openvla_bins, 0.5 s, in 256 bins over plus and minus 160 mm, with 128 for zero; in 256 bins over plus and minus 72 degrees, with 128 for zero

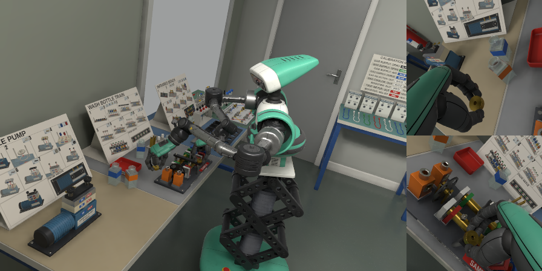R -16 117 1628, -16 90 41, -97 -22 9, 18, tips 13 31 124, 24 64 125, 6 64 125, -10 43 56, -22 42 51. L -199 131 1424, -17 90 41, 92 -2 40, 18, tips 13 -30 124, 23 -62 125, 7 -63 125, -10 -43 56, -22 -42 51. Base. Camera 882, 17 -89 -42

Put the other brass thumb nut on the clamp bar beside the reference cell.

128 128 128 123 154 140 64 125 113 132 129 136 130 128 135 130 128 127 128 128 128 128 128 128 128 128 128 128 8 129 128 128 128 128 128 127 129 128 128 128 128 128 128 128 128 128 128
